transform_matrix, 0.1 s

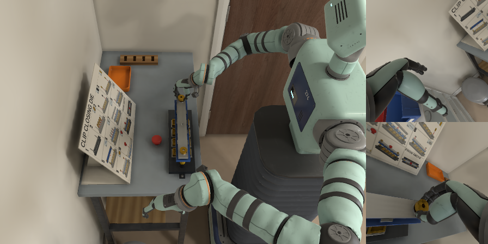R 427 -277 141, 0 2 -100, 83 -56 -1, 21, tips 14 22 104, 20 56 106, 6 55 105. L 498 322 323, 0 0 -100, -100 0 0, 81, tips 13 10 103, 18 -89 104, 3 -90 105. Base. Camera 504 681 1195, -6 -61 -79, -100 3 5
right matrix: 0.565 0.825 0.001 0.427 0.825 -0.565 0.021 -0.277 0.017 -0.011 -1.000 0.141; gripper: 0.021; thumb: 0.014 0.022 0.104; index: 0.020 0.056 0.106; middle: 0.006 0.055 0.105
left matrix: 0.001 -1.000 -0.003 0.498 -1.000 -0.001 0.000 0.322 0.000 0.003 -1.000 0.323; gripper: 0.081; thumb: 0.013 0.010 0.103; index: 0.018 -0.089 0.104; middle: 0.003 -0.090 0.105
base: 0.000 0.000 0.000

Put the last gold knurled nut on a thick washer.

right matrix: 0.808 0.589 -0.001 0.425 0.589 -0.808 0.003 -0.277 0.001 -0.003 -1.000 0.141; gripper: 0.006; thumb: 0.015 0.038 0.099; index: 0.018 0.043 0.102; middle: 0.005 0.048 0.103
left matrix: 0.001 -1.000 -0.002 0.498 -1.000 -0.001 0.000 0.321 0.000 0.002 -1.000 0.323
